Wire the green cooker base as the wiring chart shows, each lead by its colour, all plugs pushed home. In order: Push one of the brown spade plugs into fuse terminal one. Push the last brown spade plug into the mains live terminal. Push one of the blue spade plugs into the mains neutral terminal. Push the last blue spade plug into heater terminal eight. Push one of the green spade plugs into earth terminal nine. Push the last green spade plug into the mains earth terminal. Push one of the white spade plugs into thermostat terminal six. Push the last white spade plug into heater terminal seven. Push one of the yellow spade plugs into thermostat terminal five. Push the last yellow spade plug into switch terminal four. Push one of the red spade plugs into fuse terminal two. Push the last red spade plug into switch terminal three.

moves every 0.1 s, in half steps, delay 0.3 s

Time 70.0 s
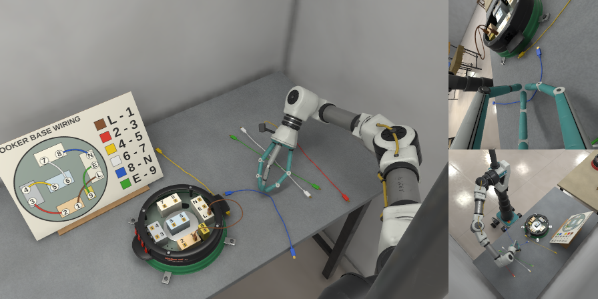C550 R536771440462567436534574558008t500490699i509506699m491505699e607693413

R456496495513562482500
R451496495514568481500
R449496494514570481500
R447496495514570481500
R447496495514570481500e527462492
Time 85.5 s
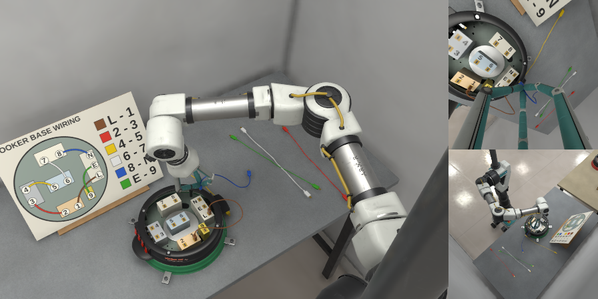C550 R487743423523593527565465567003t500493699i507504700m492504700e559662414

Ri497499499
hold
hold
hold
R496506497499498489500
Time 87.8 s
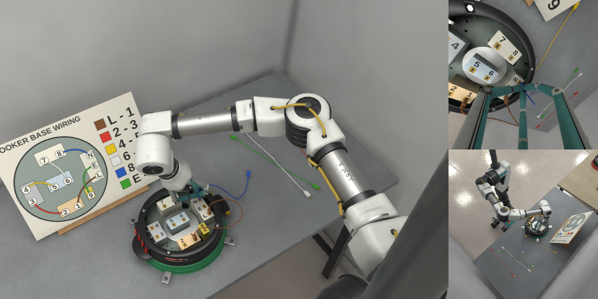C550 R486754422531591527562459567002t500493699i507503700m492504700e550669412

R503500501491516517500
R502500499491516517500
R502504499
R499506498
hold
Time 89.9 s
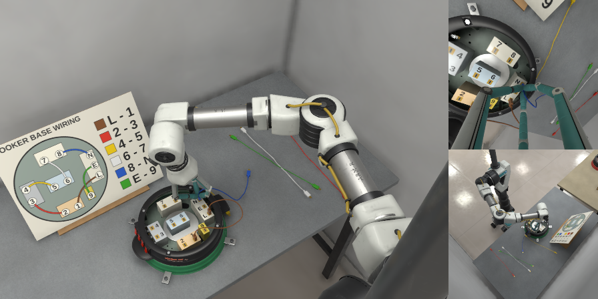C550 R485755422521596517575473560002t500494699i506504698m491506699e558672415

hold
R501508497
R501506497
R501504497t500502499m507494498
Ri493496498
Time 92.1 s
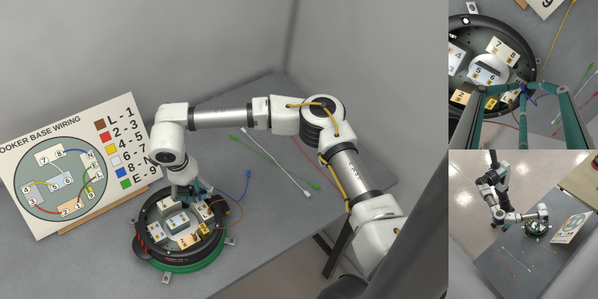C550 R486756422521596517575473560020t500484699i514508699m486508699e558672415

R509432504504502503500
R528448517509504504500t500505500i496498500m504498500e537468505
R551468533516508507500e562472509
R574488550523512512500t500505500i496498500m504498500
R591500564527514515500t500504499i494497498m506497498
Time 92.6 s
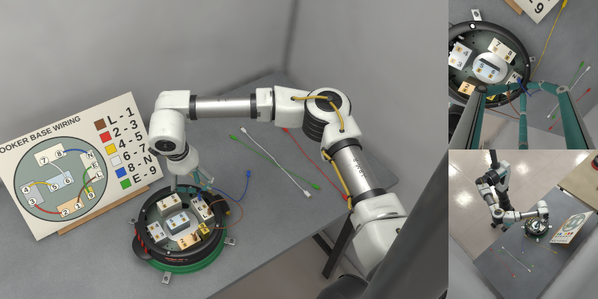C550 R487745423520596518576473560019t500484699i514508699m486508699e560667415

R599504571530516517500t500513495i484491493m516491493
R602506571530516517500t500503499i496498499m504498499
R597518567529514516500t500497501i504502502m496502502
R585538558526512513500t500496502
R570566548522510511500
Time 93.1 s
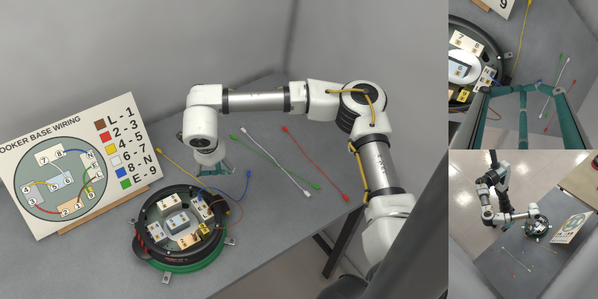C550 R503743436513594533583472548000t500494697i505503697m495503697e578663417

R554588539518510508500
R543604531516508507500
R538612527513506507500e526548497
R533604523511504508500
R527582515509504504500
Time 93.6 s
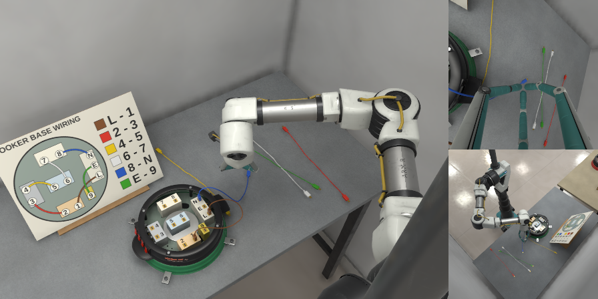C550 R518754448508588547589472536007t500490699i509505699m491505699e597668416

R518552508506502503500
R509526504
hold
hold
hold
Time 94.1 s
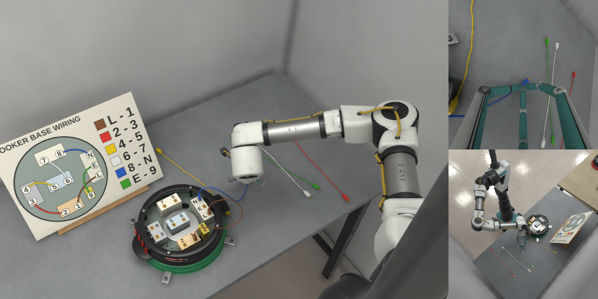C550 R524772453507585552591473531007t500490699i509505699m491505699e601676416

R499510503500502500500
R501524506
R500530509
R502528508
R500520504
R501512502
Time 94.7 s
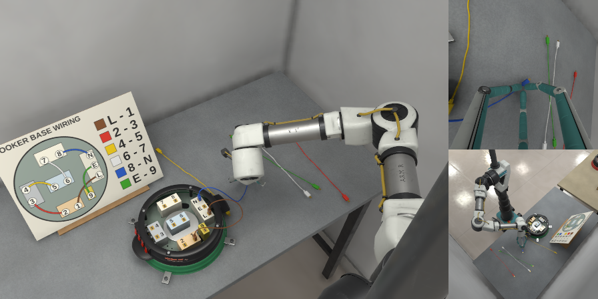C550 R524775454507585552591473530007t500490699i509505699m491505699e601677416

R501506506
R502502512500504500500
R502502520500516500500
R501502522500530500500t500498501
R500502521500540500500
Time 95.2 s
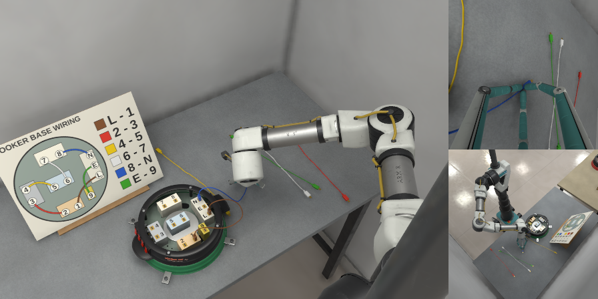C550 R525779456507585552591473530007t500491699i509505699m491505699e600680416

R502502520500546500500
R503502517500548500500t500497501m499501501
R504502519502548499500
R504502516502548499500t500496501
R511502519502548499500
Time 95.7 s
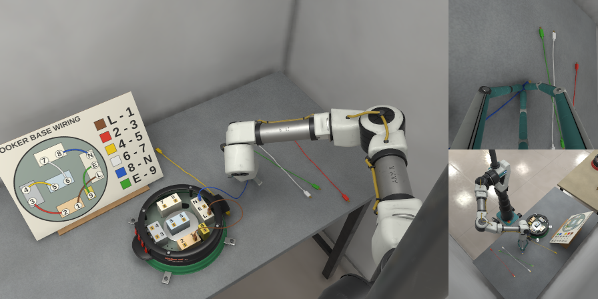C550 R525779460517585550596474512006t500491699i509505699m492505699e594681417

R525502532500546500500
R542502547500540500500m498500501
R552502551500528500500t500497502
R550502545
R538502531t500497502
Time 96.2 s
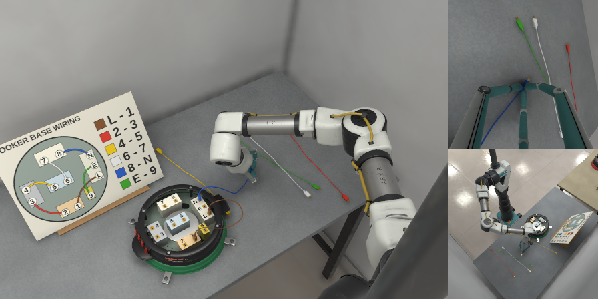C550 R528779464533585542594474479007t500490699i509505699m492506699e586684417

R526504522501502497500
R516506512509502491500
R511508508517502481500
R505508502523500476500t500499500m502499500e448504502
R503508496526500472500t500499500
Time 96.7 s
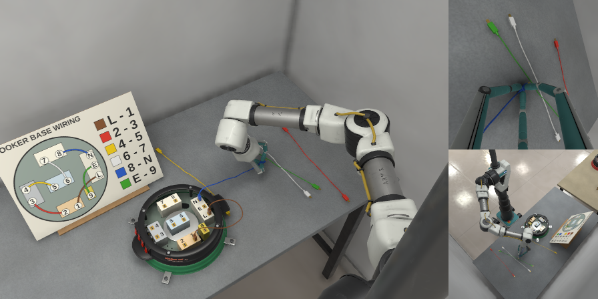C550 R536779471537585537591474468009t500489700i509505699m489504700e588684417

R503506496526500472500t500499500m502497499
R501504497526500472500m502497499
R501502497527500474500t500501500m503497498
R500498496527500474500m504496498
R500494496522500478500
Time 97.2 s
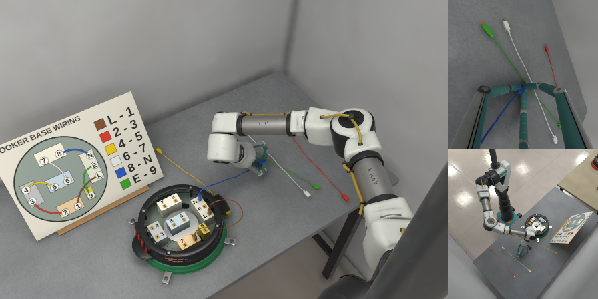C550 R537779473549573548587466464011t500488700i509505699m489507701e579685417

R499488498518500483500t500503499
R502484499m503496499
R502482499506500494500t500504499
Rt500504499m504496499
R498492497m504495499
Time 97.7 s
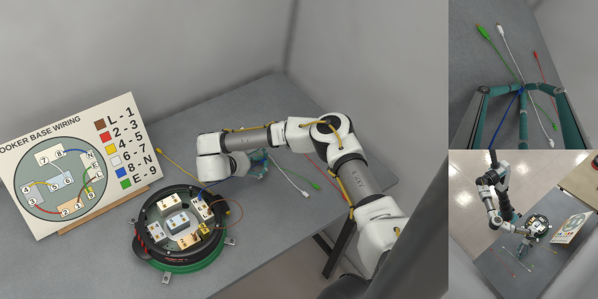C550 R538778474560555559580458458010t500487700i509505699m490506700e568688416

R498496497t500505499m504495498
Rt500503499i498499500m503496498
Rt500506498i496498499m507495497
Rt500507497i494497497m509494496
Ri495497498
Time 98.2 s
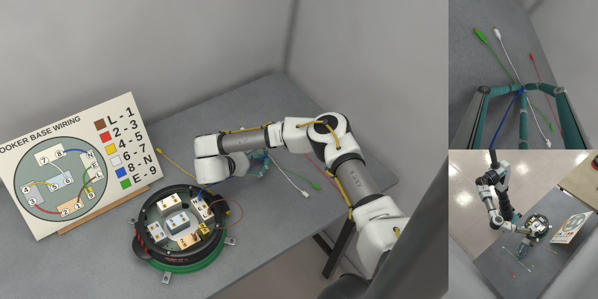C550 R538775474561552560579457457010t500488700i509505699m490507700e567687416

Rm507492497
Rm505491497
hold
hold
R499494494496500505500t500503499m503495499
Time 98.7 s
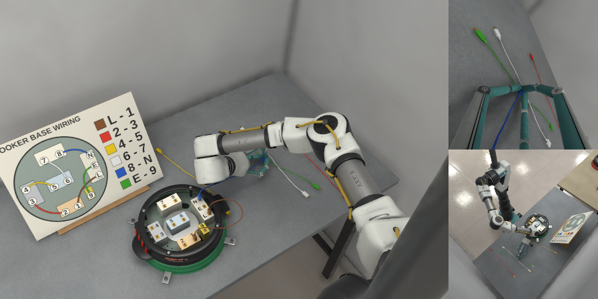C550 R538775474561552560579457457004t500489699i503501697m492508699e567687416

R496492493488498511500t500501500m500501500
R494484490478498522500t500501500m501500500
R491482484466496530500t500501500
R490476483461496538500
R488478484460494539500
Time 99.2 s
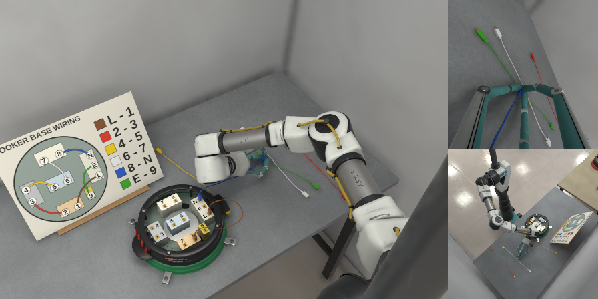C550 R538775473560555559580458458005t500489699i503501697m492509700e569686416

R491480484467496535500
R491484489475496525500m502498499
R493490492485498515500t500502499
Rm502497499
R498496497
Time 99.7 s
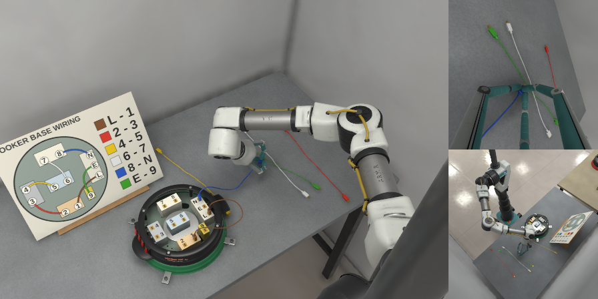C550 R535774470542580544590469469005t500488700i503501697m492510700e585681418

hold
Rt500502499m502497499
hold
R502496495500496500500t500503500m503496499
R502496487500490500500t500503500
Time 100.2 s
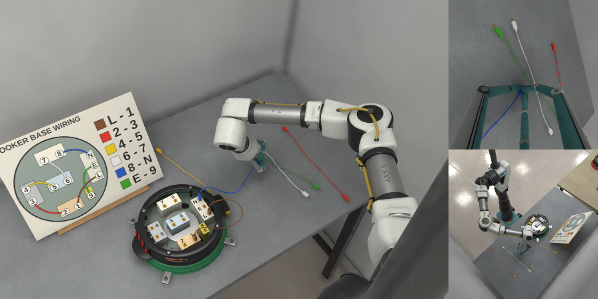C550 R534773469536585539592473472005t500489699i503501697m492509700e589680417

R503498477500478500500
R507498467500464500500t500503499
R508498457500452500500m503496498
R510496453500446500500m503495498
R510496456500450500500
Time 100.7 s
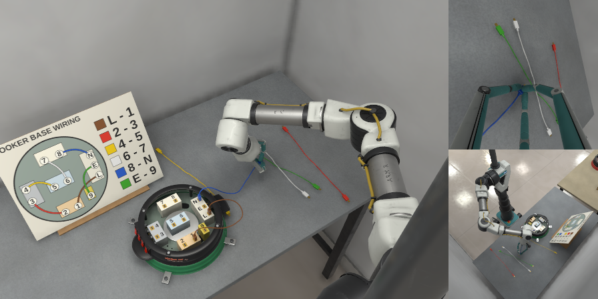C550 R534773467534585540594473477004t500489700i503501697m492509700e591680417

R507498464500462500500m503495498
R505498476500476500500t500504498
R501498486m504495498
R499498494500494500500
hold
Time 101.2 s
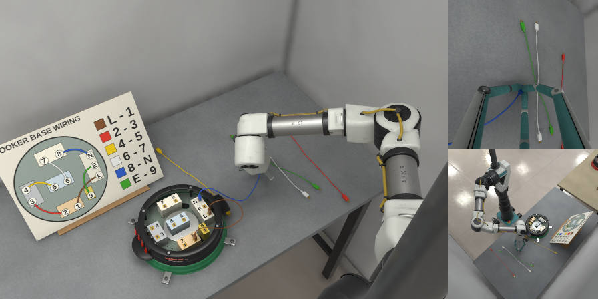C550 R535773460519585550596473509004t500489700i503501697m492509699e604678415

hold
Rt500504499
R500496496
R505496493500494500500
R508496486500484500500m504494499
